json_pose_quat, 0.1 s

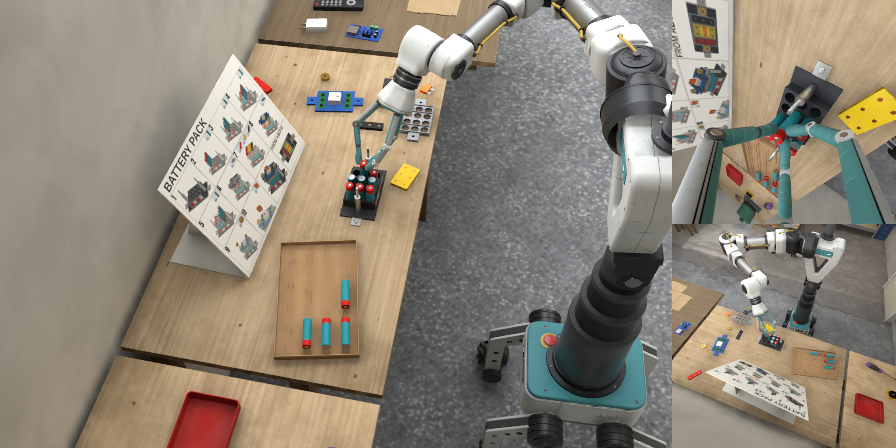R 581 -182 889, 37 46 -81, -93 25 -28, 13, tips 0 -16 199, 9 5 198, -11 8 199. Base. Camera 380 973 2176, 15 -60 -79, -98 -17 -6
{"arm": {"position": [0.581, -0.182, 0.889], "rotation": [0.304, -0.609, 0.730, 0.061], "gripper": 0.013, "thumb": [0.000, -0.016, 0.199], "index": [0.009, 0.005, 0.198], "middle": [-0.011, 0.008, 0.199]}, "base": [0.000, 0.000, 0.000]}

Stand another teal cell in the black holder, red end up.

{"arm": {"position": [0.581, -0.182, 0.884], "rotation": [0.306, -0.609, 0.729, 0.060], "gripper": 0.000, "thumb": [0.000, -0.009, 0.197], "index": [0.008, 0.004, 0.197], "middle": [-0.004, -0.002, 0.195]}}
